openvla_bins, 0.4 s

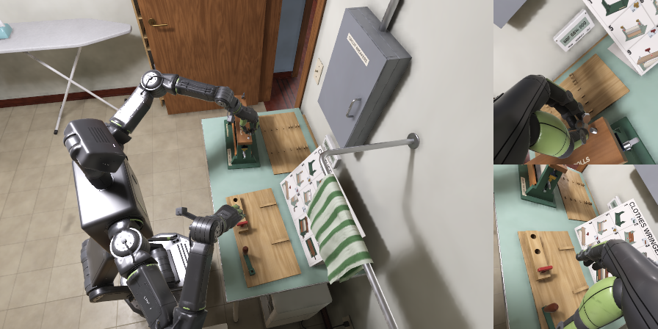R -76 209 981, -2 58 82, 50 -70 51, 96, tips 15 -12 123, 21 106 124, 4 106 125, -13 107 122, -28 104 102. L 11 -151 1295, -2 59 81, -99 7 -8, 6, tips 16 -35 124, 24 -57 126, 6 -56 125, -10 -43 56, -22 -42 51. Base. Camera 1212, 3 -58 -81

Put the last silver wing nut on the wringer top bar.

128 128 128 128 128 128 255 128 128 128 128 128 128 128 128 128 128 128 128 128 128 128 128 129 128 128 128 128 0 128 128 128 128 128 128 128 128 128 128 128 128 128 128 128 128 128 128
